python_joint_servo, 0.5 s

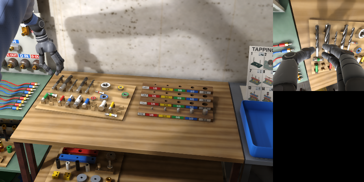R joints -42 137 -7 82 -51 38 -105, 654 -827 105, -21 -12 -97, -80 -54 24, 21, tips 0 -22 177, 15 21 178, -15 21 178. Torso joints 662. Base. Camera -827 -118 967, 64 -56 -53, -66 -76 1
arm.servo_j([-0.735, 2.393, -0.125, 1.427, -0.891, 0.668, -1.828])
arm.gripper.move(0.021)
arm.move_thumb(0.000, -0.022, 0.177)
arm.move_index(0.015, 0.021, 0.178)
arm.move_middle(-0.015, 0.021, 0.178)
torso.move(0.662)
base.move(0.000, 0.000, 0.000)

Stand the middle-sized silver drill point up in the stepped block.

arm.servo_j([-0.789, 2.398, -0.119, 1.403, -0.857, 0.646, -1.857])
arm.move_index(0.015, 0.022, 0.178)
arm.move_middle(-0.015, 0.022, 0.178)
